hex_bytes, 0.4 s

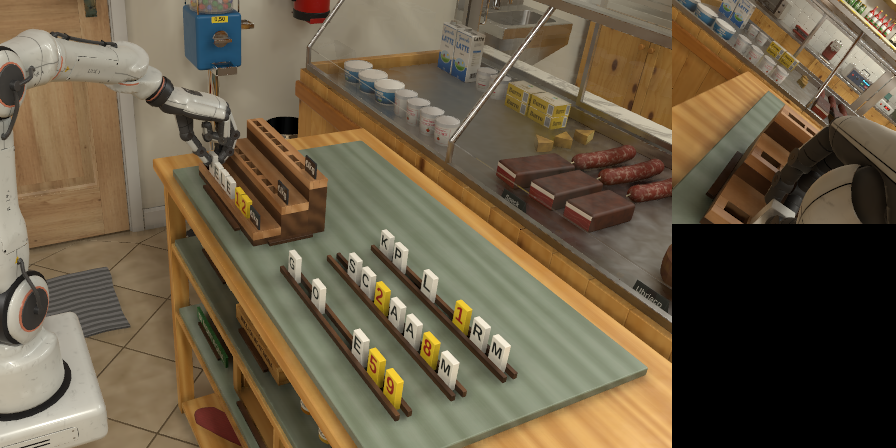R -234 689 1448, 19 98 7, 86 -20 47, 7, tips 21 52 176, 34 81 178, 9 81 178, -14 61 79, -31 59 72. Base. Camera 784, 3 51 86, 100 -6 0

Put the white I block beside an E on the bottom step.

7F17FD80680081580AFFF800800800800800800800800800800800800800800800800800800
